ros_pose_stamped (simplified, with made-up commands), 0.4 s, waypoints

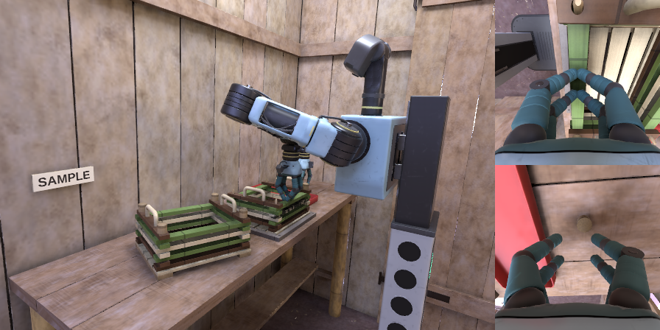R 447 -425 52, 0 0 -100, -6 -100 0, 40, tips 19 -29 131, 19 27 131, -19 29 131, -19 -30 130. L 299 35 121, 0 0 -100, 100 -1 0, 0, tips 19 6 131, 19 -7 131, -19 -6 131, -19 6 131. Base. Camera -173 1026 437, 54 -82 -19, -83 -56 4
right_pose: {position: {x: 0.4474, y: -0.4251, z: 0.0523}, orientation: {x: -1.000, y: 0.029, z: 0.000, w: 0.002}}
right_gripper: {position: 0.0396}
right_thumb: {thumb_x: 0.0189, thumb_y: -0.0288, thumb_z: 0.1309}
right_index: {index_x: 0.0186, index_y: 0.0269, index_z: 0.1307}
right_middle: {middle_x: -0.0186, middle_y: 0.0288, middle_z: 0.1312}
right_ring: {ring_x: -0.0186, ring_y: -0.0297, ring_z: 0.1305}
left_pose: {position: {x: 0.2993, y: 0.0352, z: 0.1208}, orientation: {x: -0.712, y: -0.702, z: 0.000, w: 0.001}}
left_gripper: {position: 0.0000}
left_thumb: {thumb_x: 0.0189, thumb_y: 0.0061, thumb_z: 0.1309}
left_index: {index_x: 0.0186, index_y: -0.0065, index_z: 0.1312}
left_middle: {middle_x: -0.0186, middle_y: -0.0062, middle_z: 0.1312}
left_ring: {ring_x: -0.0186, ring_y: 0.0063, ring_z: 0.1311}
base: {forward: 0.0000, left: 0.0000, turn_left: 0.000}

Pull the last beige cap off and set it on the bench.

right_pose: {position: {x: 0.3881, y: -0.3044, z: 0.1333}, orientation: {x: -0.985, y: 0.174, z: 0.001, w: 0.002}}
right_gripper: {position: 0.0380}
right_thumb: {thumb_x: 0.0189, thumb_y: -0.0279, thumb_z: 0.1308}
right_index: {index_x: 0.0186, index_y: 0.0265, index_z: 0.1306}
right_middle: {middle_x: -0.0186, middle_y: 0.0277, middle_z: 0.1308}
right_ring: {ring_x: -0.0186, ring_y: -0.0267, ring_z: 0.1315}
left_pose: {position: {x: 0.2993, y: 0.0352, z: 0.1208}, orientation: {x: -0.713, y: -0.701, z: 0.000, w: 0.001}}
left_gripper: {position: 0.0005}
left_thumb: {thumb_x: 0.0189, thumb_y: 0.0041, thumb_z: 0.1299}
left_index: {index_x: 0.0186, index_y: -0.0025, index_z: 0.1291}
left_middle: {middle_x: -0.0186, middle_y: -0.0022, middle_z: 0.1292}
left_ring: {ring_x: -0.0186, ring_y: 0.0015, ring_z: 0.1289}
base: {forward: -0.0001, left: 0.0000, turn_left: 0.000}
